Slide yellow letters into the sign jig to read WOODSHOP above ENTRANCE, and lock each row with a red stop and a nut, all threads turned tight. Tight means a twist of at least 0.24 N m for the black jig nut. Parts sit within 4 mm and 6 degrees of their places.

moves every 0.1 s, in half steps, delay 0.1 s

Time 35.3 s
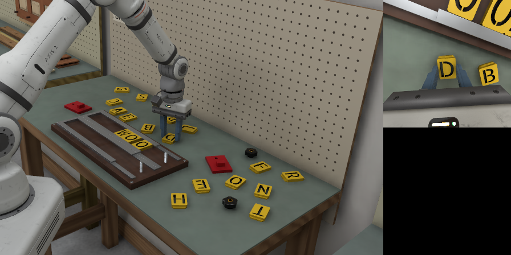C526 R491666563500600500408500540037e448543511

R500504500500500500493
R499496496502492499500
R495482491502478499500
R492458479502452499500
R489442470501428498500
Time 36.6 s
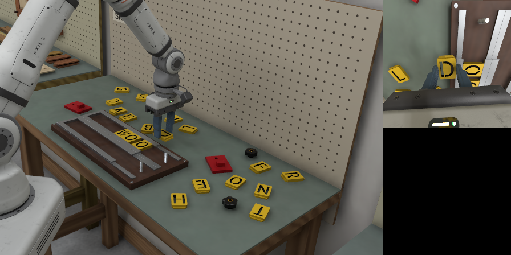C526 R486655547496600503439500421037e442531498

R485500456499400504500
R486500458499400504500
R486500458499398502500
R486502458499400502500
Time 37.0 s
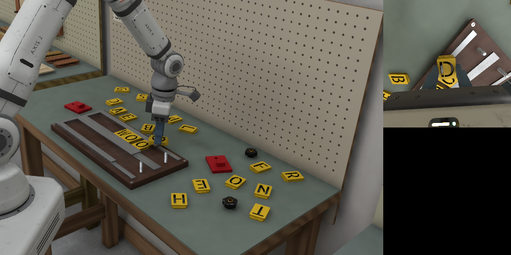C526 R483655538492600500504500400037e441529495

R487508462499412502500
R490516472497430503500
R493520483498456501500
R498516492
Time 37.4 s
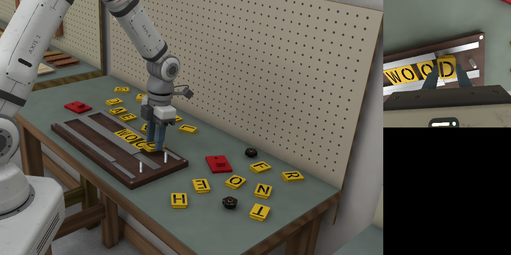C526 R480657531491599494561500420037e441528493

R499508498500496500500
hold
hold
hold
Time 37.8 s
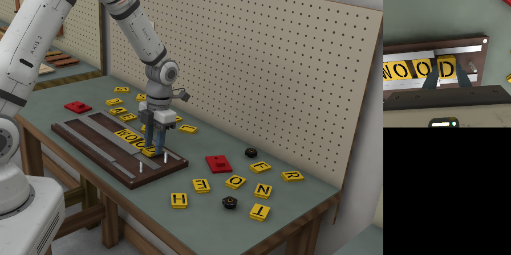C526 R480659530492599493567500426037e441529494

hold
R500502500500498500500
R501504502
R503506503501498498500
R505504503
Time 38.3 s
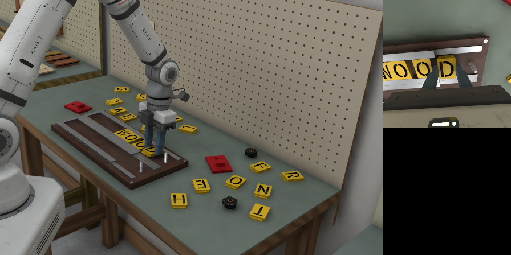C526 R480659530492599492568500427037e442529494

R502504501505500494500
R502504501508500491500
R501504502511500488500
R500502500509500489510
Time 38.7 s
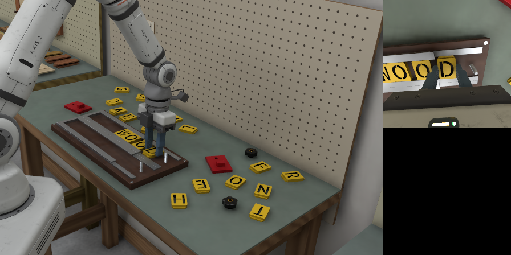C526 R480660530495600495568500427037e441529494

R500502500507500494506
hold
hold
hold
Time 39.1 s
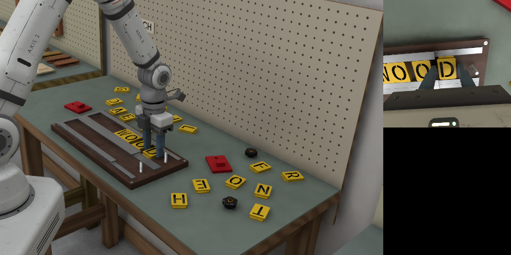C526 R480661530500600500568500427043e440527493

hold
R489500512
R476500526
R463500538
R460500543
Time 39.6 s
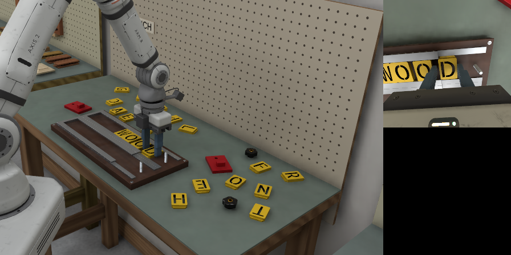C526 R478661533500600500568500427043e439527494

R465498537
R475496528
R486490517
R495478512500506500500
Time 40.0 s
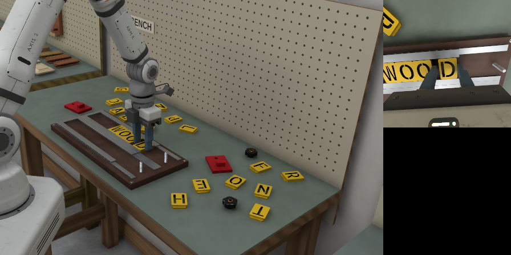C526 R471661540500600500568500427043e435528497

R493460535499524502500
R488448568497546505540
R482460605498568507540
R480480624496584509540
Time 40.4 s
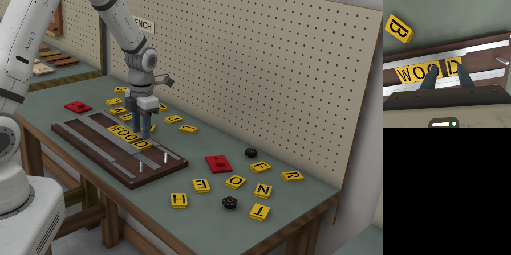C526 R470654547499600499556500417043e432527498

R477494638499592511540
R476498640499594513540
R476500640503596512539
R478500640503596510500
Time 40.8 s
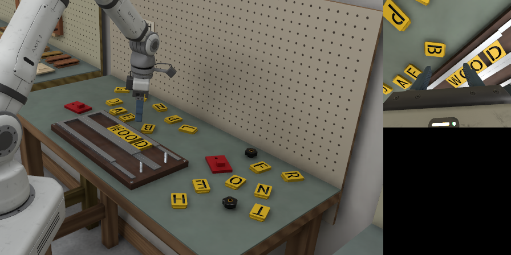C526 R465651573492600499498499400073e433535511

R478500640505596509500
R478500640507594509500
R478500640510594507500
R478502640510596507500
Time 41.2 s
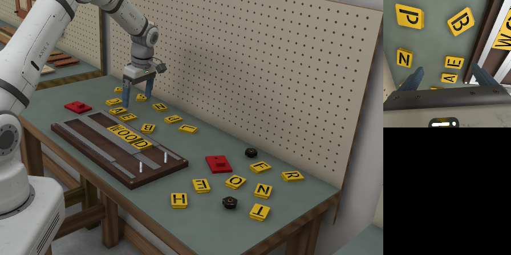C526 R461651601489599508437499422103e433546524

R478508640512596505500
R479518635512592505500
R482532618511580501500
R485542594509564502500
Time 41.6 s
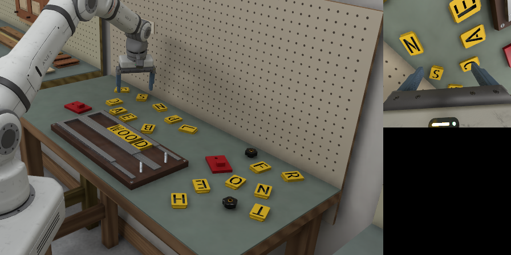C526 R456653629495598520403499476103e430560536

R493538556506538500500
R498524523504516499500
R503508503
hold
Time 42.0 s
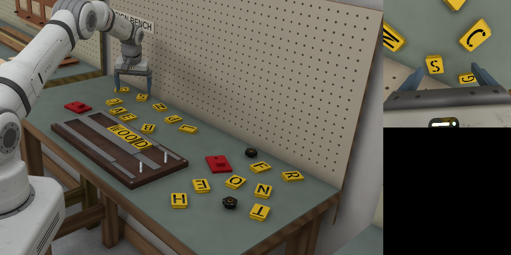C526 R454660642501597524400499507103e427572544

hold
R502500499
hold
hold
hold
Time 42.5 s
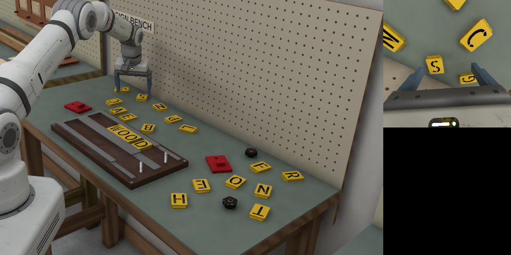C526 R454660642501597524400500507103e427572544

hold
R502504499
R502510501
R503520503500502500500
R501526504500502500494
R500526500
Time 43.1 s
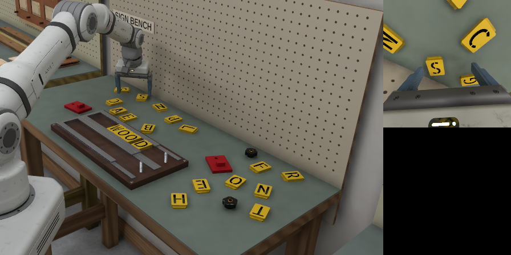C526 R455663642502597524400500507103e428574544

R500518500
hold
R500502500
hold
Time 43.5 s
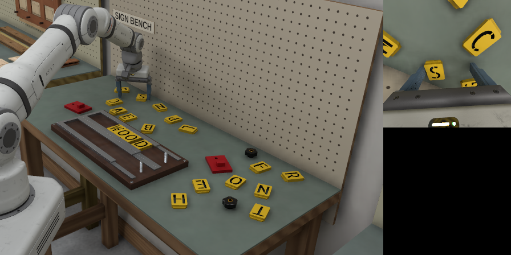C526 R455666643502597524400500507097e428576545

R499500498500500500460
R500498500500500500460
R500498500500500500460
R500498500500500500460
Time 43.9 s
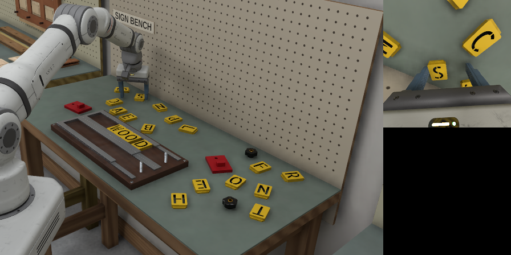C526 R454666643502597524400500507075e428576545

R499500498500500500460
hold
hold
hold
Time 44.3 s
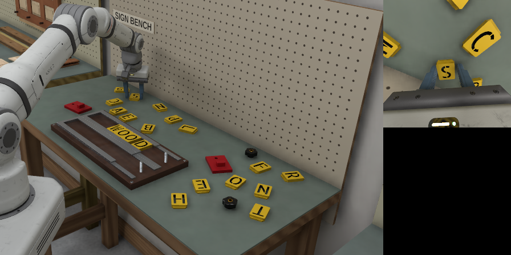C526 R454666642502597524400500507039e428576545

hold
hold
R500500500500500500493
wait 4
R503490489500492500500
R507478473502482499500
R518450439502462499500
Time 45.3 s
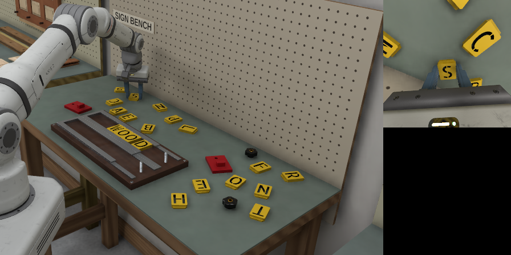C526 R454666642501597524400500506037e428575545

R522430404502444501500
R528426382502430501500
R530442373502424501500
R530470373501420502500
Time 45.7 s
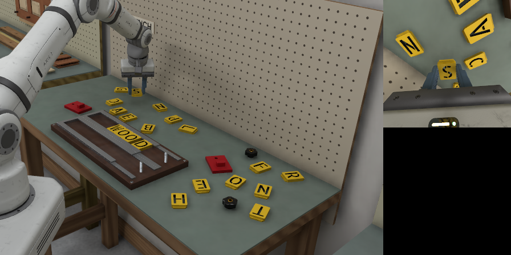C526 R459654625493596525404500472037e432556533

R532488372501420502500
R532498372501420502500
R532500372501420502500
R529500371501420502500
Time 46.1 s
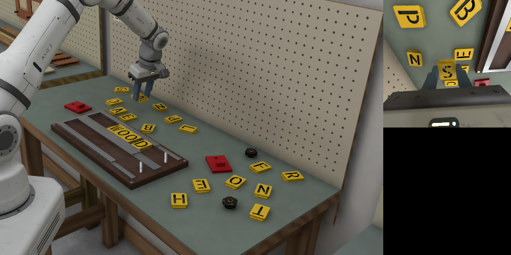C526 R465650600479596519433500426037e437545520

R529500371501420502500
R529500371499420502500
R532500372497420503500
R532502372497420503500
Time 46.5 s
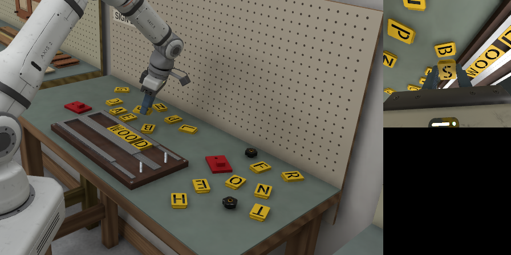C526 R471650575470595506481501402037e442540511

R531502370497420503500
R531506370497420503500
R530514375497422503500
R527530392497432503500
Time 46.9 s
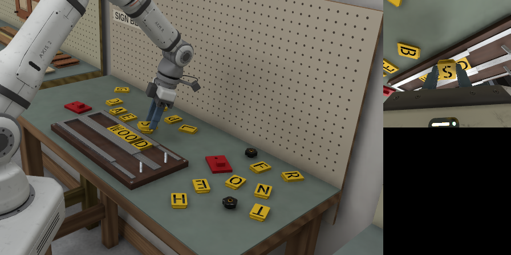C526 R477650549469595489535500406037e445536504

R521542415496446501500
R513538451498468501500
R507524479
R503510495500496500500
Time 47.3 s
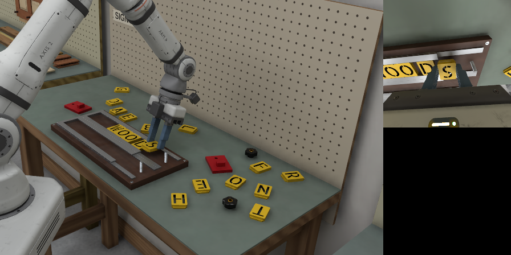C526 R481657532474594477567500426037e448536501

hold
R500500500
hold
hold
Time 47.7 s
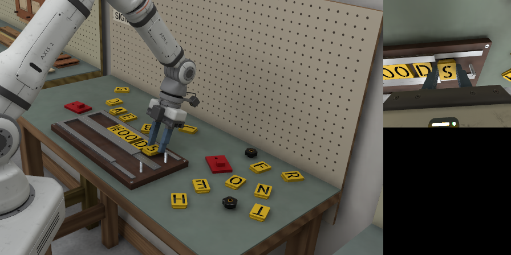C526 R482659532475594477568500427037e449537501

hold
hold
R499500502
hold
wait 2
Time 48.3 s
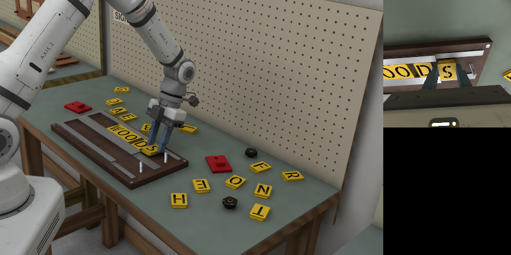C526 R481659532475594477568500427037e449537501

R501504498
R503508497499502498500
R504508499
R502504501501500498500
R502502501505500494500
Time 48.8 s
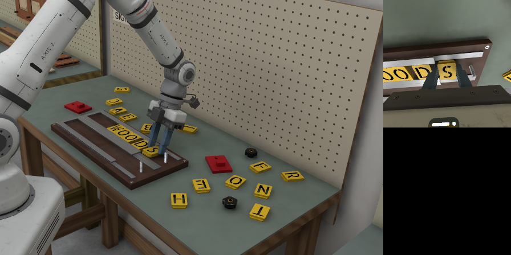C526 R482660532475594477568500426037e449537501

R501502502508500491500
R500504500510500491500
R500504500510500491510
R499502498507500494506
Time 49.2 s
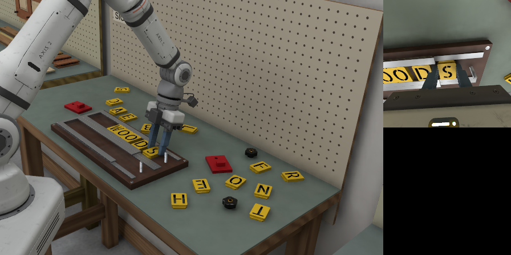C526 R482661532480596482568500426037e448536500

hold
hold
hold
hold
R489500512
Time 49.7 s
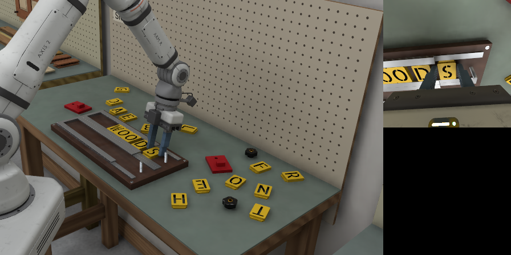C526 R482661532482597484568500426043e447534499

R478500525
R465500539
R460500543
R463498538
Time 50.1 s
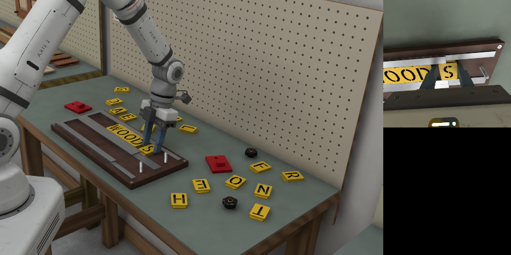C526 R477661537482597484568500426043e445534501

R473496529
R487488514500502500500
R498478501500506500500
R510460478501522498500
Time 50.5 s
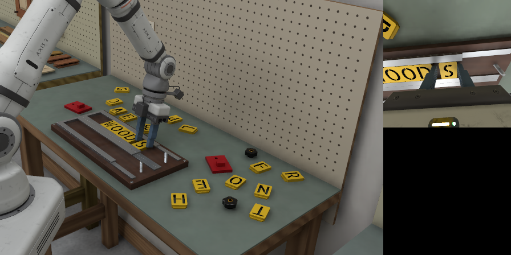C526 R472659542482597483567500426043e442534504

R519450457503542497505
R529460435505564494500
R534480424504580493500
R539494418502588491500
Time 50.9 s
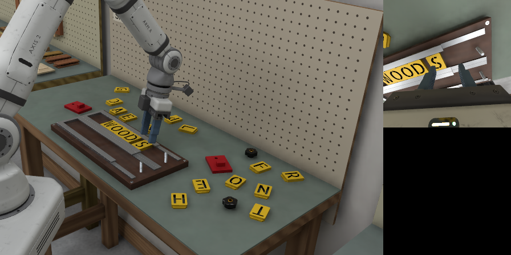C526 R477652532481598492539500408048e440528495

R538498416502590491500
R538500414499588490500
R538500414497588490500
R538498416495588491500
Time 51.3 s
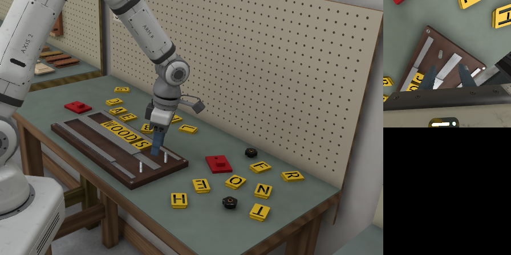C526 R484651516486599503478500402048e440524482

R538498416495588491500
R538500416494588493500
R536502417494588493500
R538510416492588494500
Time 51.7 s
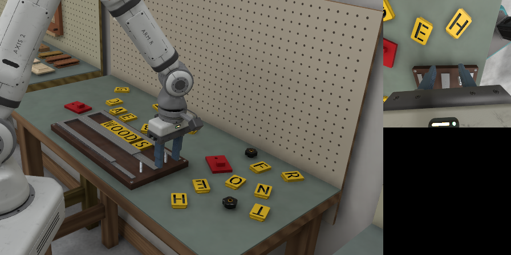C526 R492651499494600505426499433048e440521473

R537518419490586495500
R532534430491574498500
R524546445493558498500
R513540467496536499500
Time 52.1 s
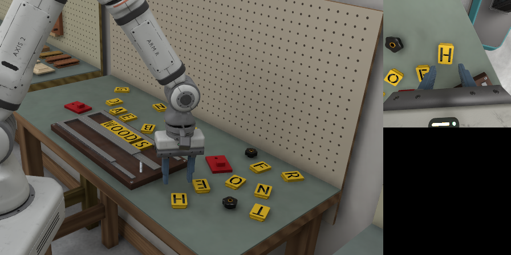C526 R499656484499600502402499482048e444523468

R506524486
hold
R500504500
hold
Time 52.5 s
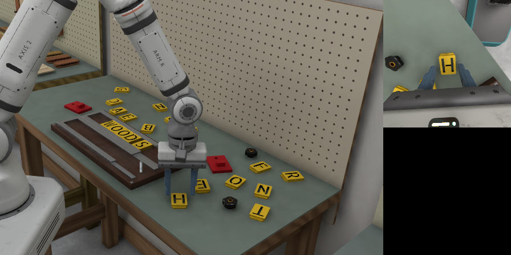C526 R500661481500600500400500493048e449525468

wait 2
R499504502
R499510502500502500500
R499520502
R498524501500500500493
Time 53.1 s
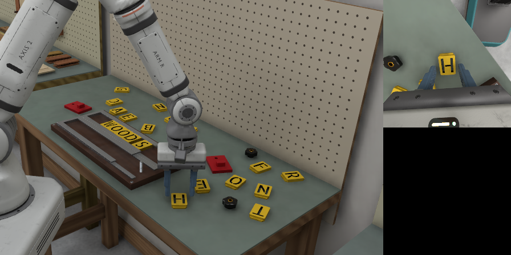C526 R500662481500600500400500494048e450526468

R498522501
R500516500500500500485
hold
R500506500
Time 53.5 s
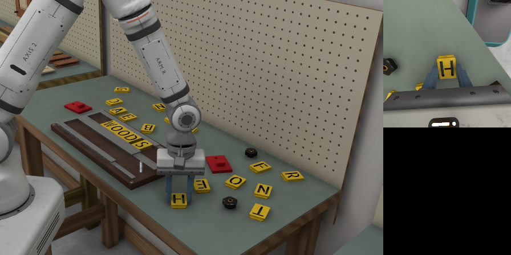C526 R500666481499600500400499494038e453527469

hold
R499504502500498500493
R498496507500492500500
R494484516502480499500
R486456537502452499500
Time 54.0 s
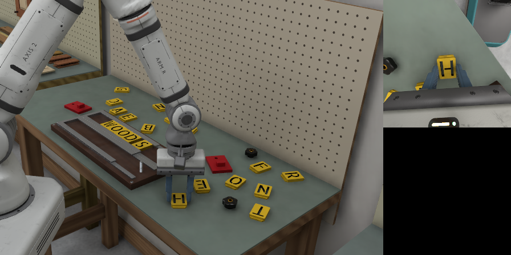C526 R499665482499600500400499492037e452527469

R477430557504426499500
R472428570502410501500
R471444573503404503500
R472470575504402505500
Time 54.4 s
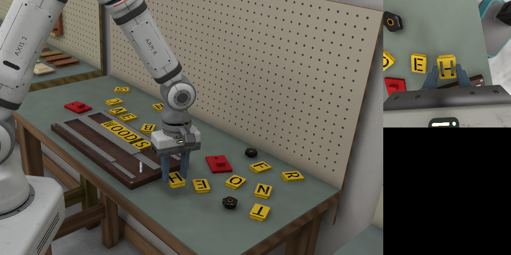C526 R495654491499600502414500450037e442522471

R470488575504400505500
R470498577503400503500
R470500577501400504500
R470500575501402504500
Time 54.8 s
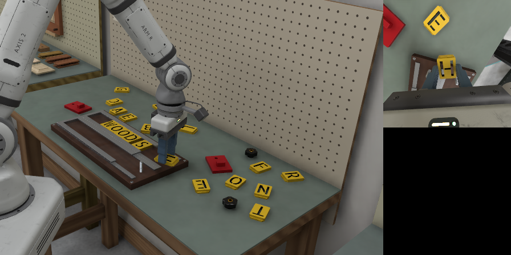C526 R490650506495600502466500406037e439522476

R470500575500402506500
R469506573499402504500
R472516570499406504500
R477530557499426502500
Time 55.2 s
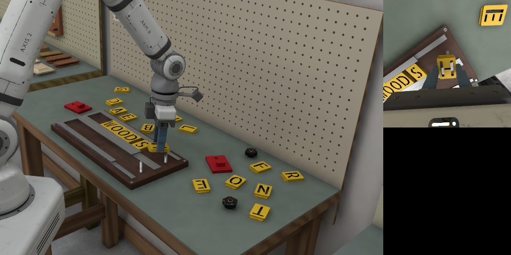C526 R484651522492600497533500406037e438524485

R484540540499450502500
R493536521500474500500
R497524505
hold
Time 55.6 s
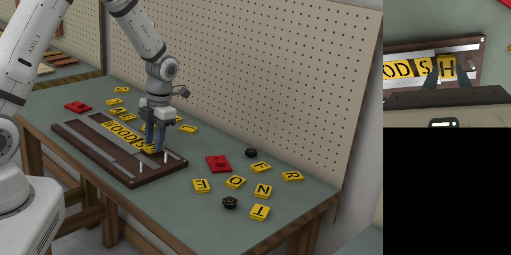C526 R480657530492599493567500426037e440528493

R499502498500500500500
hold
hold
R500502500
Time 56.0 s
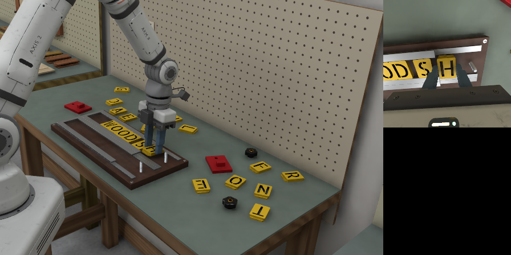C526 R480659530493599493567500426037e441529494

R500506500
R502506501
R503504503502498499500
R502504501505498494500
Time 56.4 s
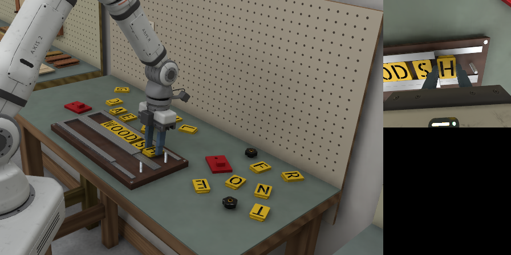C526 R480660530492599493567500426037e442529494

R502504501510500491500
R502504501511500488500
R500502500509500489510
R500502500506500492506
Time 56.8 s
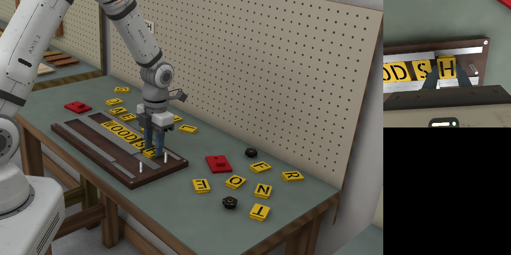C526 R480661530498600498568500426037e440528493

hold
hold
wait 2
R489500512
R478500525
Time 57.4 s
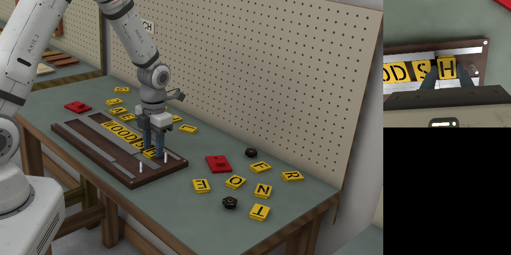C526 R480661530501600500568500426043e439527492

R465500539
R460500543
R465500537
R475498528
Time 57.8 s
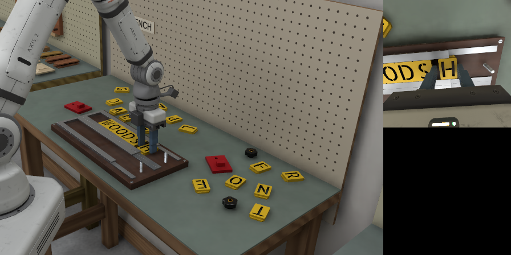C526 R474661537501600500568500426043e436527496

R489488513
R502478501
R530462483501496502500
R561452466501494502505
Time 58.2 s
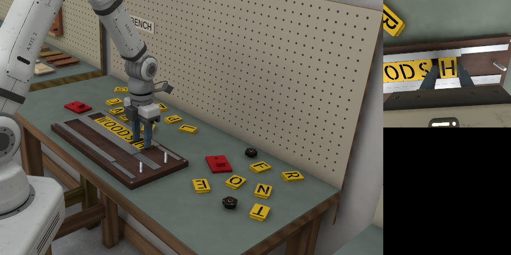C526 R471659540501600500568500426043e434527496

R593462448500492500500
R613480438499490498500
R622496432498488501500
R626500430498486501500
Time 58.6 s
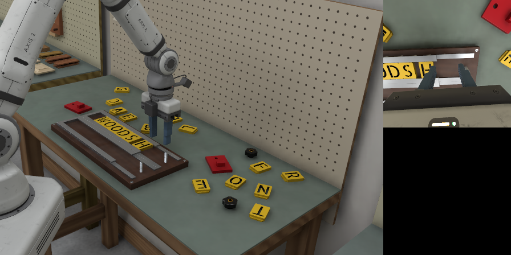C526 R488652531500600501572500430048e439526489

R626502430500486500500
R626502432499488498500
R626508432498488499500
R622518434498488499500
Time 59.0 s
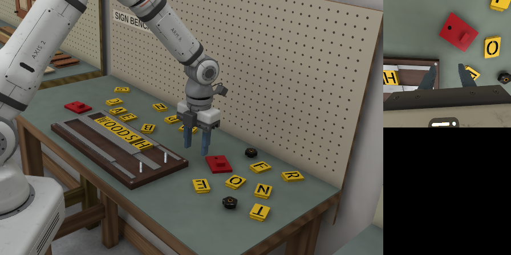C526 R513652518499600501578501437048e452531484

R604534443499490498500
R582542453499492498500
R549538474
R520524490
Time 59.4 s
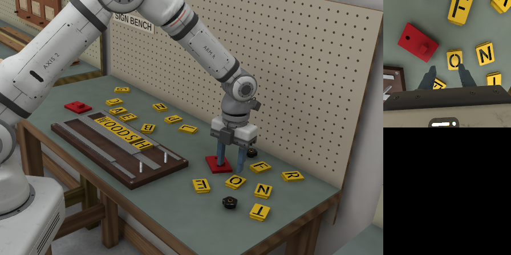C526 R534657506499600500582501443048e466541481

R502510499
R500502500
hold
hold
